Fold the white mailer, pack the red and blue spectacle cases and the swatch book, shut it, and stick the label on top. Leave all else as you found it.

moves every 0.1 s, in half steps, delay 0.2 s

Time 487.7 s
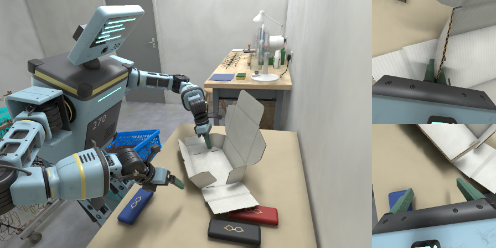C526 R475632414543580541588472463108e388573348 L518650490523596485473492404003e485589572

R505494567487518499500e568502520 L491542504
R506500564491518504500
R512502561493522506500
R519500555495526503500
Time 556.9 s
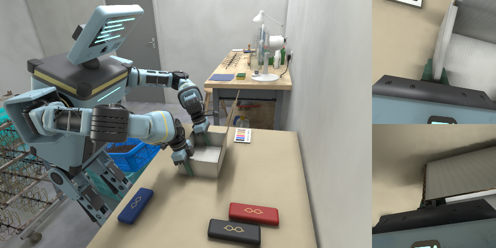C526 R495647444531595491529499596009e445559390 L518650498531595490470500405010e484586577

R501510494 L499510504502498498490
R507502496 L498506502
R523500483 L512504489
R539500465497500497500 L530504471502498498500e512498462
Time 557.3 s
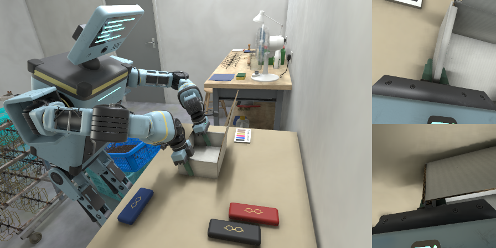C526 R495647444531595491529499596009e445559390 L518649498531595491470500404009e484586577

R547500455 L538506461e514496452
R544502459498502498500 L538506461502500500500
R529502473 L523506476
hold
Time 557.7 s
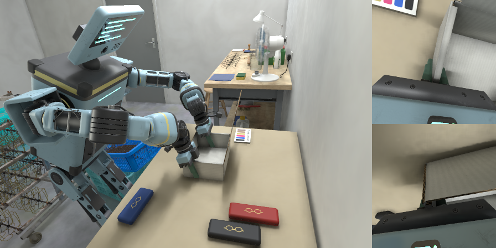C526 R503647437532594491527500596009e444560388 L525649492532594491473500404009e487586569

hold
hold
hold
R502502500498504498540 L500504500502502500540
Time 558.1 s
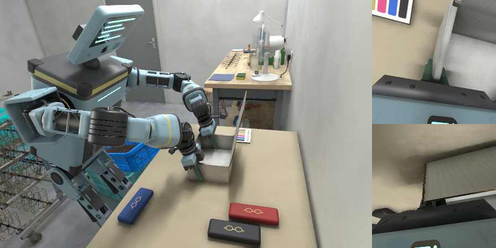C526 R505647436532594491527500596009e444560388 L527649490532594491473500404009e487586568

R502502500498504498540 L500504500502502500540
R502502500500502498539 L500506500502502500533
R500504500
L500506500500500498500
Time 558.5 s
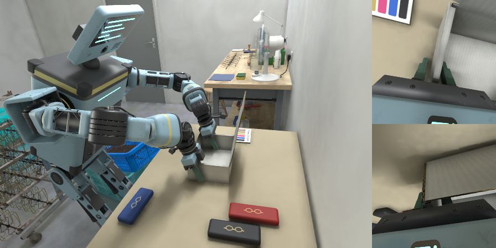C526 R506647435532594491527500596040e444560388 L527649490532594492472501404046e487585567

hold
R497498503498502500503 L498500500500500500503
R487472505 L486474503
R477440509500500500503e487456489 L477444505500500498503
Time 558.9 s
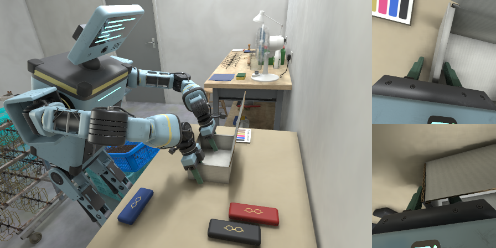C526 R505647435532594490528500596053e444560388 L526649490532594492472501404053e487585568

R473422508e482448486 L473426506500500498500
R471422509500500500504e480450486 L471426509500500500504
R473424508e481452488 L473426508
R476432510e482456492 L473432508e500478508
